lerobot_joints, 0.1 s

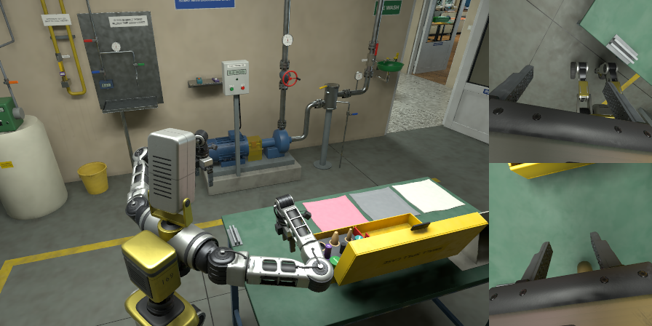R joints 84 60 -71 119 -94 104 90, 398 -254 123, 12 -7 -99, -53 -85 0, 61. L joints 114 51 -83 104 -68 110 47, 390 221 252, 0 0 -100, -21 -98 0, 110. Torso joints 366. Base. Camera -441 -740 1037, 66 57 -49, 64 -77 -2
{"right_j1.pos": 84.5, "right_j2.pos": 59.7, "right_j3.pos": -71.1, "right_j4.pos": 119.4, "right_j5.pos": -93.6, "right_j6.pos": 103.9, "right_j7.pos": 89.6, "right_grip.pos": 55, "left_j1.pos": 114.3, "left_j2.pos": 50.7, "left_j3.pos": -83.5, "left_j4.pos": 104.3, "left_j5.pos": -67.6, "left_j6.pos": 110.0, "left_j7.pos": 46.6, "left_grip.pos": 100, "t1.pos": 365.6, "forward.pos": 0.0, "left.pos": 0.0, "turn_left.pos": 0.0}

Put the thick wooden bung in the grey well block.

{"right_j1.pos": 85.2, "right_j2.pos": 60.7, "right_j3.pos": -71.8, "right_j4.pos": 127.6, "right_j5.pos": -89.1, "right_j6.pos": 103.5, "right_j7.pos": 98.0, "right_grip.pos": 58, "left_j1.pos": 114.1, "left_j2.pos": 50.8, "left_j3.pos": -83.5, "left_j4.pos": 104.5, "left_j5.pos": -67.7, "left_j6.pos": 109.8, "left_j7.pos": 46.6, "left_grip.pos": 100, "t1.pos": 367.0, "forward.pos": 0.0, "left.pos": 0.0, "turn_left.pos": 0.0}
